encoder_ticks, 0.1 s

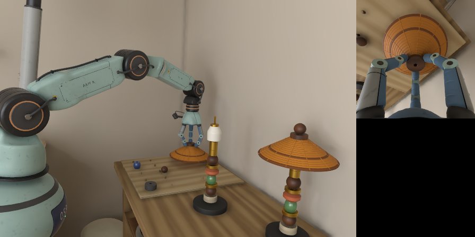R joints -33 57 49 -4 69 17, 552 372 924, -1 0 -100, 95 31 -1, 39, tips 0 -27 147, 24 14 146, -24 14 146. Torso joints 286. Base. Camera 256 -797 1265, 19 96 -19, 98 -19 3
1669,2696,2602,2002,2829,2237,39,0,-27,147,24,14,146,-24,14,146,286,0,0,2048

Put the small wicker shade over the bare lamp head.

1668,2692,2600,2003,2836,2237,23,0,-23,145,17,10,145,-16,9,144,286,0,0,2048
